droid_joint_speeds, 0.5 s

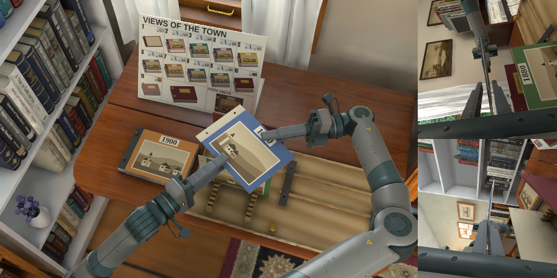R joints 69 85 -79 73 2 93 -11, 501 -498 260, 17 99 0, 0 0 -100, 4. L joints 40 -14 -58 112 16 -51 -74, 473 -365 261, 36 -93 0, 1 0 -100, 24. Torso joints 572. Base. Camera -27 -204 1305, 48 -12 -87, -32 -94 -4

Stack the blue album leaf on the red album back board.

[0.00, 0.00, 0.00, 0.00, 0.00, 0.00, 0.00, 1.00, 0.01, 0.01, 0.00, 0.00, 0.00, 0.00, 0.01, 1.00, 0.000, 0.000, 0.000, 0.000]
